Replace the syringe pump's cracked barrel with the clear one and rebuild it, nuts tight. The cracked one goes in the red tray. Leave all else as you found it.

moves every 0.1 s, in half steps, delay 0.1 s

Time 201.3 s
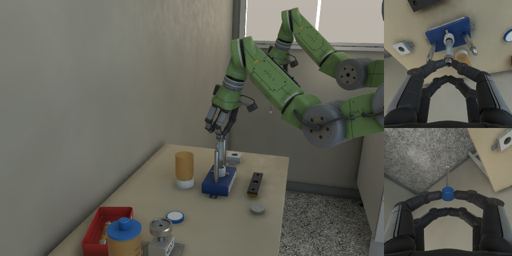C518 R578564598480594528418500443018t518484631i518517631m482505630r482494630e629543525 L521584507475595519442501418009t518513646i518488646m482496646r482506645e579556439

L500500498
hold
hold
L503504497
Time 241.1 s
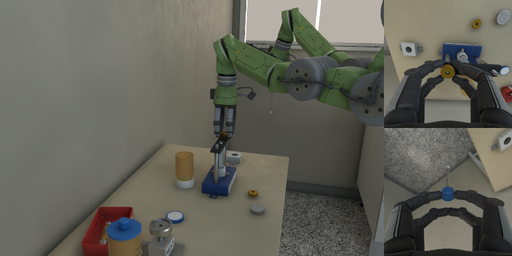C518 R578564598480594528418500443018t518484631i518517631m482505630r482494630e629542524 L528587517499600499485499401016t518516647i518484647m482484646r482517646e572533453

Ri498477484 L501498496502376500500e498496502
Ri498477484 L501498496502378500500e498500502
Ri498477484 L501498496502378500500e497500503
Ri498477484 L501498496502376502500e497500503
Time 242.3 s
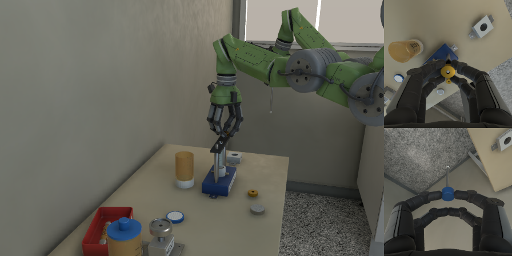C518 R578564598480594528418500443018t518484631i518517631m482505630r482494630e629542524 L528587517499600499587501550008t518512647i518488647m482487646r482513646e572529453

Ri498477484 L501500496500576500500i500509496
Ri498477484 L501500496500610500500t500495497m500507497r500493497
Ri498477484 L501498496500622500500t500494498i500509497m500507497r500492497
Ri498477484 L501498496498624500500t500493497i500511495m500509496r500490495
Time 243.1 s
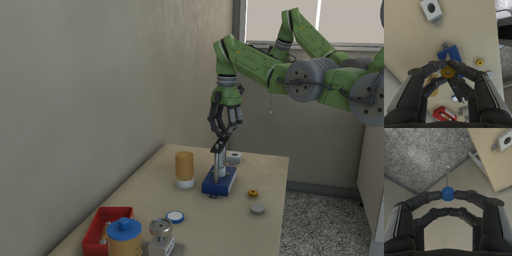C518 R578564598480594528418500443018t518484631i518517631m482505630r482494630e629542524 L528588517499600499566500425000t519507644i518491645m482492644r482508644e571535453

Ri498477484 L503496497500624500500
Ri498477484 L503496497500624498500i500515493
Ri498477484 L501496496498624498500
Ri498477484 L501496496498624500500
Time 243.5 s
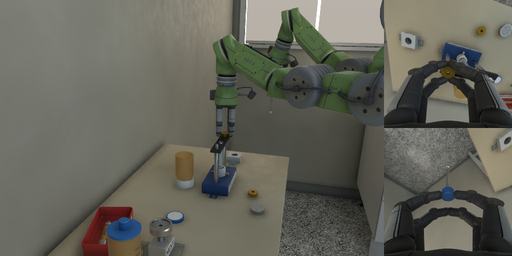C518 R578564598480594528418500443018t518484631i518517631m482505630r482494630e629542524 L527588517499600499484499401000t519507644i518492645m482493644r482508644e571538454

Ri498477484 L501496496498624500500
Ri498477484 L501496496500624500500
Ri498477484 L501496496500622500500
Ri498477484 L501496496498622500500
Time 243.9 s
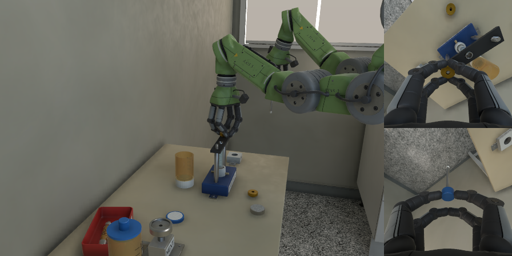C518 R578564598480594528418500443018t518484631i518517631m482505630r482494630e629542524 L528588517499600499412499452000t519507645i518492645m482493644r482508644e571542454

Ri498477484 L501496496498624500500
Ri498477484 L501496496498624500500
Ri498477484 L501496496500624500500
Ri498477484 L501496496498624500500
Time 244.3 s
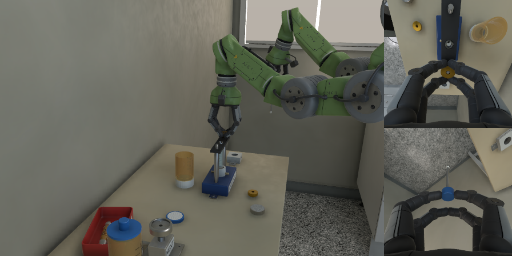C518 R578564598480594528418500443018t518484631i518517631m482505630r482494630e629542524 L528588517499600499408499538000t519507645i518492645m482493644r482508644e570545455

Ri498477484 L501496496498622500500
Ri498477484 L501498496498622500500
Ri498477484 L501496496500624498500
Ri498477484 L501496496500598498500t499493497i500513494m500511495r500488495
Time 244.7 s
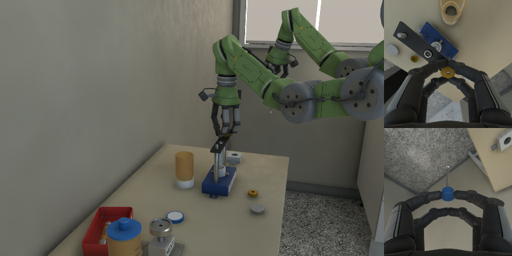C518 R578564598480594528418500443018t518484631i518517631m482505630r482494630e629542524 L528588517499600499472501596000t519507645i518492645m482493644r482508644e570548456

Ri498477484 L501496496500550500500t499500499i500505498m500503499r500496498
Ri498477484 Lt499507501i500495501m500494502r500505501
Ri498477484 L501498496500502500500t499509502i500492502m500491502r500508502
Ri498477484 Lt499508502i500492502m500490502r500508502
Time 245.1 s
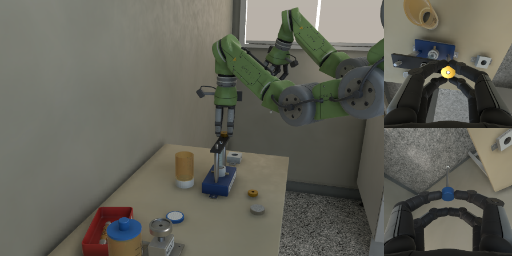C518 R578564598480594528418500443018t518484631i518517631m482505630r482494630e629542524 L528588517499600499516501599002t519509645i518491645m482492645r482510645e570549456

Ri498477484 Lt500506502i500493502m500492502r500507502
Ri498477484 Lt500502500i500498500m500497501r500502501
Ri498477484 L503498497500474500500t500499500
Ri498477484 L503496497500430500500m500501500
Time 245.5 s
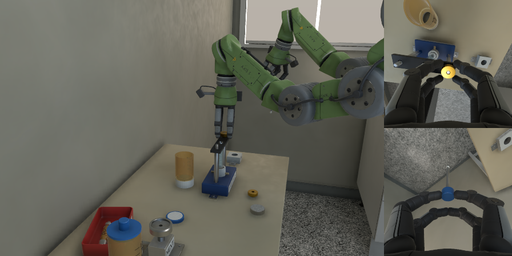C518 R578564598480594528418500443018t518484631i518517631m482505630r482494630e629542524 L527588517499600499517501599019t518518647i518483647m482482647r482518647e569549456

Ri498477484 L503494497502396502500
Ri498477484 L501496496502384502500
Ri498477484 L501498496502382500500e500488498
Ri498477484 L501500496502384500500
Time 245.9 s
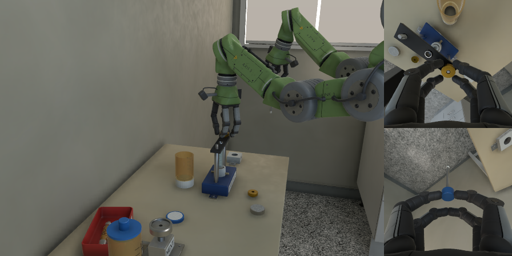C518 R578564598480594528418500443018t518484631i518517631m482505630r482494630e629542524 L528587517499600499454500589016t518516647i518484646m482483647r482517647e570546456

Ri498477484 L500500498502384500500
Ri498477484 L500498498502384500500
Ri498477484 L501498496502382500500
Ri498477484 L501498496500382500500
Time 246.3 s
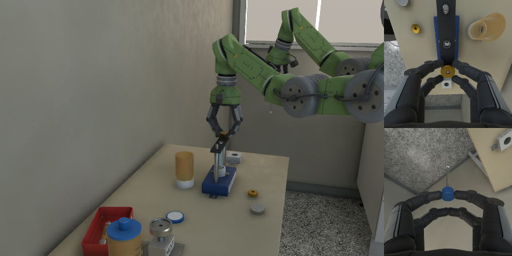C518 R578564598480594528418500443018t518484631i518517631m482505630r482494630e629542524 L527587517499600500403499524016t518516647i518484646m482483647r482517647e570543455

Ri498477484 L503498497500384500500e500486502
Ri498477484 L503498497502384502500
Ri498477484 L501498496502384502500
Ri498477484 L501498496502382500500
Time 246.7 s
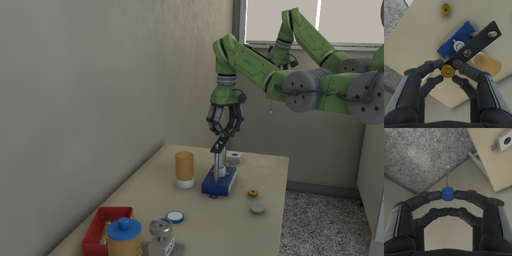C518 R578564598480594528418500443018t518484631i518517631m482505630r482494630e629542524 L528587517499600499418499443016t518516647i518484646m482483647r482517647e571540454

Ri498477484 L500498498502382500500
Ri498477484 L500498498502384500500
Ri498477484 L501498496502384500500
Ri498477484 L501498496502384500500e500486500
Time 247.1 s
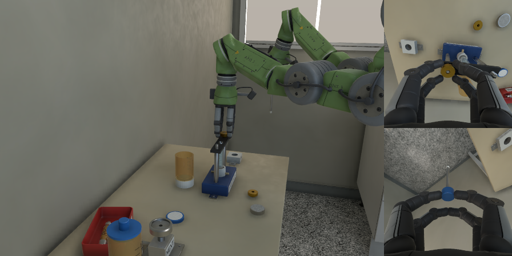C518 R578564598480594528418500443018t518484631i518517631m482505630r482494630e629542524 L527587517499600499490499401016t518516647i518484646m482483647r482517647e571535454

Ri498477484 L501498496502382500500
Ri498477484 L500498498502382502500
Ri498477484 L503500497502384502500
Ri498477484 L503498497502384500500e500492502
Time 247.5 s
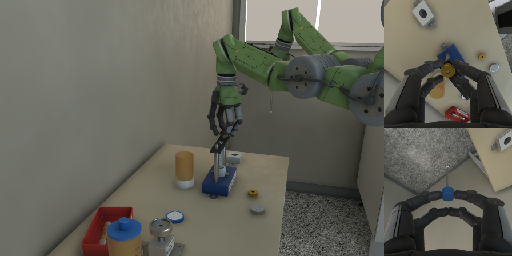C518 R578564598480594528418500443018t518484631i518517631m482505630r482494630e629542524 L527587517499600499568500427016t518516647i518484646m482483647r482517647e571532453

Ri498477484 L501498496502384500500e498498502
Ri498477484 L500496498502382500500e497500503
Ri498477484 L500498498502382502500e497500503
Ri498477484 L501502496502384502500e498502502
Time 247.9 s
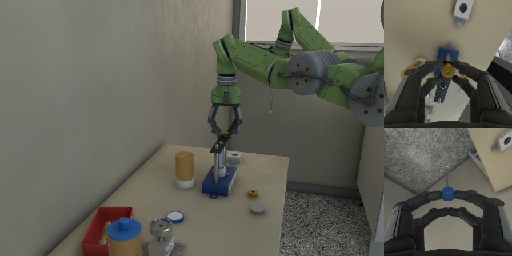C518 R578564598480594528418500443018t518484631i518517631m482505630r482494630e629542524 L528587517499600499600501503016t518516647i518484646m482483647r482517647e572530453

Ri498477484 L501500496502410500500t500495500i500505501m500506500r500494500
Ri498477484 L501500496502454500500i500505501
Ri498477484 Li500505500
Ri498477484 Lt500496499i500505498m500505498r500494498
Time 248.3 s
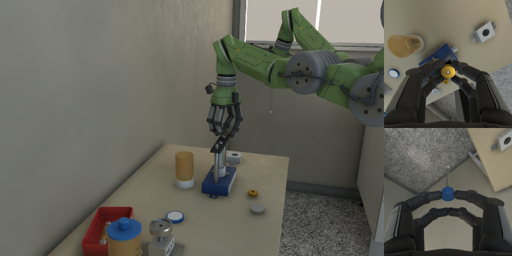C518 R578564598480594528418500443018t518484631i518517631m482505630r482494630e629542524 L527587517499600499579501561010t518513647i518486647m482487647r482513647e572530453

Ri498477484 L501498496498526500500t500492496i500511494m500511494r500488494
Ri498477484 L501498496498570500500t500490495i500514493m500514493r500485493
Ri498477484 L501498496500602498500t500492496i500510495m500510496r500490495
Ri498477484 L503496497500614498500t500491496i500512495m500512495r500488494
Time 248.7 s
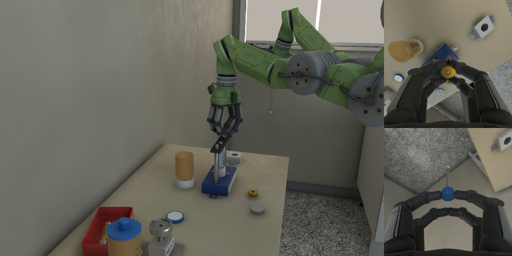C518 R578564598480594528418500443018t518484631i518517631m482505630r482494630e629542524 L527588517499600499591502542002t519509646i518491645m482492645r482508645e572531453

Ri498477484 L503496497498616500500t499490495i500513494m500513494r500486493
Ri498477484 L503496497498616500500t499489495i500515493m500514493r500485493
Ri498477484 L501496496500616500500i500516493
Ri498477484 L501496496500616498500
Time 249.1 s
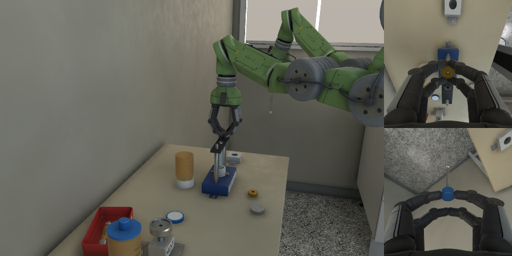C518 R578564598480594528418500443018t518484631i518517631m482505630r482494630e629542524 L528588517499600499592501461000t519507645i518491645m482493645r482507645e572534453

Ri498477484 L501496496498614500500t499491496i500514494m500513494
Ri498477484 L501496496498614500500t499492496r500488494
Ri498477484 L503496497498616500500t499493497i500512495m500511495r500488495
Ri498477484 L503496497498616498500t499494498i500511496m500510496r500490496
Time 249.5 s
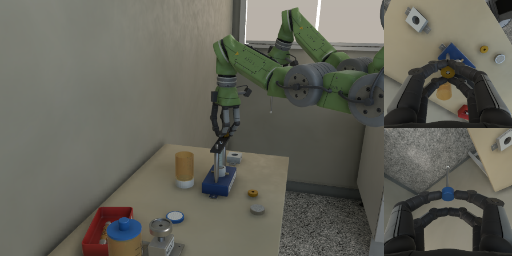C518 R578564598480594528418500443018t518484631i518517631m482505630r482494630e629542524 L527588517499600499533500406000t519507645i518492645m482493645r482507645e571537454

Ri498477484 L503496497498616498500t499495498i500509497m500508497r500491497
Ri498477484 L503496497500616500500t499496498i500507497m500506497r500493497
Ri498477484 L503498497500616500500t499498499i500505498m500504498r500495498
Ri498477484 L501498496498614500500t499499499i500503499m500502499r500497499
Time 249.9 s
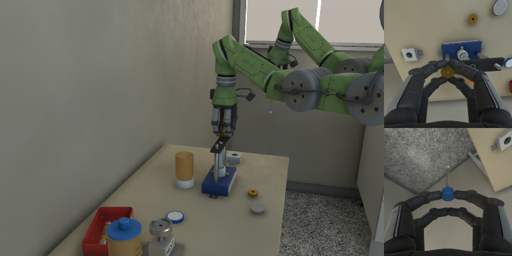C518 R578564598480594528418500443018t518484631i518517631m482505630r482494630e629542524 L527588517499600499451499413000t519507646i518491646m482493645r482508645e571541454

Ri498477484 L501498496498614500500t499499499i500502499m500501499r500498499
Ri498477484 L501498496498616500500t499500500i500501500m500501500r500499500
Ri498477484 L501498494498616500500m500499500
Ri498477484 L501498496498616498500t499498499i500504498m500503499r500496498
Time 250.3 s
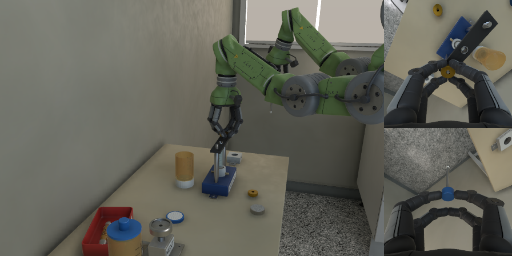C518 R578564598480594528418500443018t518484631i518517631m482505630r482494630e629542524 L527588517499600499402498478002t519509646i518490646m482492645r482509646e570544455

Ri498477484 L501498496498614498500i500504498r500497498
Ri498477484 L501498494500614500500t500499500i500503499m500502500r500498499
Ri498477484 L501498494500616500500t500499500i500504499m500502500r500496499
Ri498477484 L501498496498616500500t499497499i500507498m500503499r500493498
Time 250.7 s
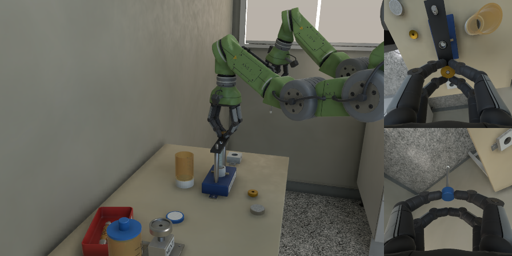C518 R578564598480594528418500443018t518484631i518517631m482505630r482494630e629542524 L528588517499600499418500557002t519508645i518489646m482493645r482510646e570547455

Ri498477484 L501498496498590500500t499498499i500505498m500502499r500495498
Ri498477484 L501498496500546500500t499499499i500504498m500500499r500496498
Ri498477484 Lt499500500i500503499m500499500r500497499
Ri498477484 Lt499501500i500503499r500498499
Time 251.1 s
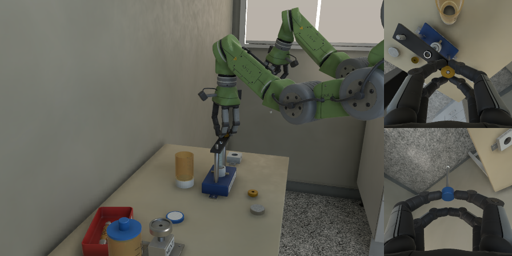C518 R578564598480594528418500443018t518484631i518517631m482505630r482494630e629542524 L528588517499600499467501594002t519507645i518489646m482494645r482510646e570548456

Ri498477484 Li500502500m500498501r500498500
Ri498477484 Lt499502501m500497501r500499500
Ri498477484 Lt499505501i500498500m500494501r500502500
Ri498477484 Lt499509501i500495500m500490501r500506500
Ri498477484 Lt499509501i500494500m500490501r500507500
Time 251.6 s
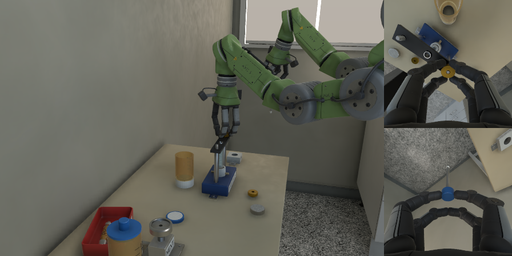C518 R578564598480594528418500443018t518484631i518517631m482505630r482494630e629542524 L528588517499600499467500594006t519510646i518488647m482491645r482511646e570548456

Ri498477484 Lt499507500i500494500m500491501r500507500
Ri498477484 Lt500503500i500497500m500496501r500504500
Ri498477484
Ri498477484
Ri498477484
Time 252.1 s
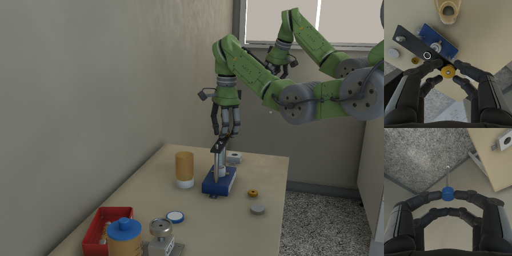C518 R578564598480594528418500443018t518484631i518517631m482505630r482494630e629542524 L527588517499600499467500594020t518518646i518482647m482482647r482518646e570548456

Ri498477484
Ri498477484
Ri498477484
Ri498477484
Ri498477484e498502502 L501490496t500501500i500499500m500499500e498486500
Ri498477484 L501476496
Ri498477484 L507470487500486500500
Ri498477484 L516476475500464500500
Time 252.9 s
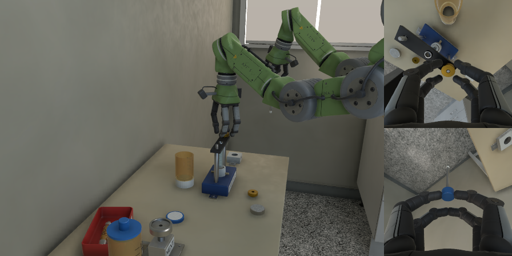C518 R578564598480594528418500443018t518484631i518517631m482505630r482494630e629543525 L527585517499600499467500594021t518519647i518482647m482481647r482518646e570546456

Ri498477484 L525482460502440500500
Ri498477484 L532492447502420500500
Ri498477484 L535498440500410500500
Ri498477484 L538502438500406498500
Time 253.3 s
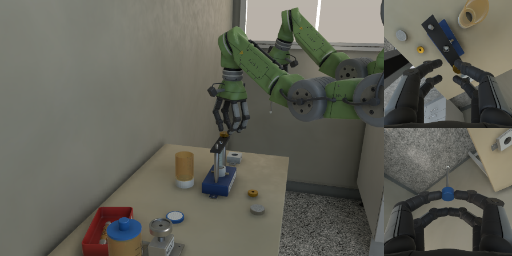C518 R578564598480594528418500443018t518484631i518517631m482505630r482494630e629543525 L532582510498600500433499574022t518519647i518481647m482481647r482518646e574545449

Ri498477484 L535506440500404498500
Ri498477484 L532516444500402498500
Ri498477484 L529528449500402498500
Ri498477484 L528542455500400498500
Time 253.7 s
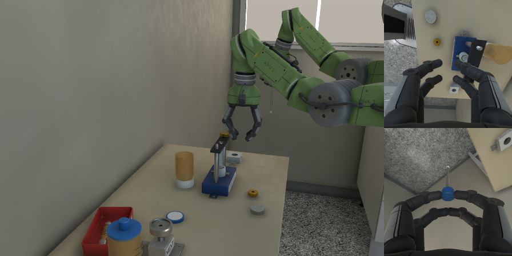C518 R578564598480594528418500443018t518484631i518517631m482505630r482494630e629543525 L539584498499600500401499514022t518519647i518481647m482481647r482518646e582544437

Ri498477484 L524558462500398500500
Ri498477484 L519578467498398500500
Ri498477484 L516592473500398498500
Ri498477484 L513598476500398498500
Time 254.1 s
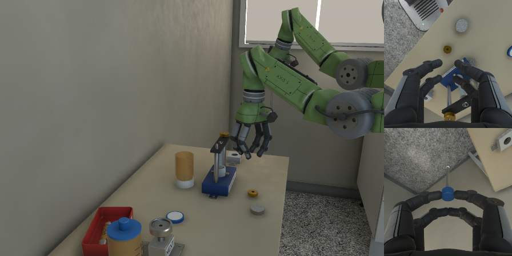C518 R578564598480594528418500443018t518484631i518517631m482505630r482494630e629543525 L544596490499600500417499444022t518519647i518481647m482481647r482518646e588548428

Ri498477484 L510582482502414500500
Ri498477484 L507560487502440500500
Ri498477484 L504534491500464500500
Ri498477484 L503512495
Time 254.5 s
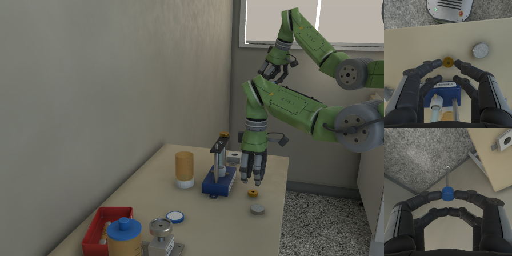C518 R578564598480594528418500443018t518484631i518517631m482505630r482494630e629543525 L546613486500600500465500406022t518519647i518481647m482481647r482518646e591553423

Ri498477484
Ri498477484
Ri498477484
Ri498477484 L500504498e500492500
